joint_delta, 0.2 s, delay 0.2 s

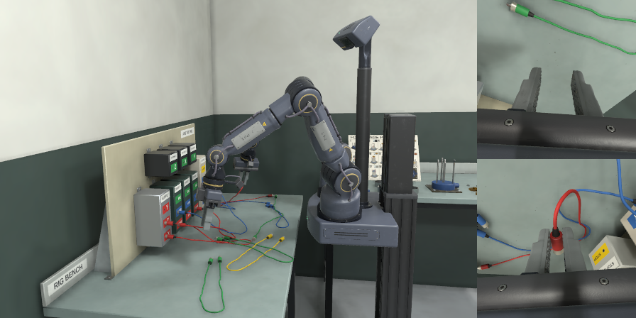R joints -51 42 -51 108 -12 33 83, 486 -200 160, 25 -28 -93, 90 43 11, 14. L joints 27 24 5 94 -30 44 19, 487 427 163, 20 9 -98, -42 91 0, 34. Torso joints 516. Base. Camera 142 1599 574, 19 -97 -16, -98 -19 -2

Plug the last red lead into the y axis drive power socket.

R506543631457488437400486 B500500500
